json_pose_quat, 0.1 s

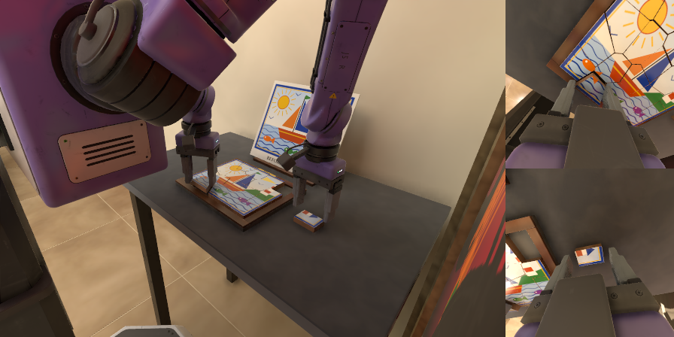R 389 -291 840, 0 0 -100, -8 -100 0, 71. L 293 -15 844, 0 0 -100, 52 -86 0, 53. Base. Camera -75 -531 1179, 66 60 -44, 68 -73 2
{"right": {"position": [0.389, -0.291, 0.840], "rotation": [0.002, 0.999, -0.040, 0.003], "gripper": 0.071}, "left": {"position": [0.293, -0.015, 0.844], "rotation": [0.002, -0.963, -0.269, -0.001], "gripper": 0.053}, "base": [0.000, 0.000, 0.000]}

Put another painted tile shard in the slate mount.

{"right": {"position": [0.389, -0.290, 0.830]}, "left": {"position": [0.295, -0.015, 0.840], "gripper": 0.045}}
